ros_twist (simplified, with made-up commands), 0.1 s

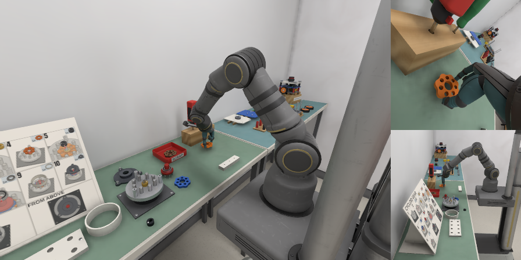R 483 -114 29, 0 0 -100, 21 -98 0, 31, tips 13 9 104, 13 69 105, 6 37 57. Base. Camera -71 489 453, 67 -63 -39, -69 -73 -1

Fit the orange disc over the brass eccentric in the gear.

twist: {linear: {x: -0.040, y: 0.216, z: 0.076}, angular: {x: 0.00, y: -0.08, z: 0.18}}
gripper: {position: 0.016}
thumb: {thumb_x: 0.000, thumb_y: 0.000, thumb_z: 0.000}
index: {index_x: 0.000, index_y: 0.000, index_z: 0.000}
middle: {middle_x: 0.000, middle_y: 0.000, middle_z: 0.000}
cmd_vel: {linear: {x: 0.000, y: 0.000}, angular: {z: 0.00}}
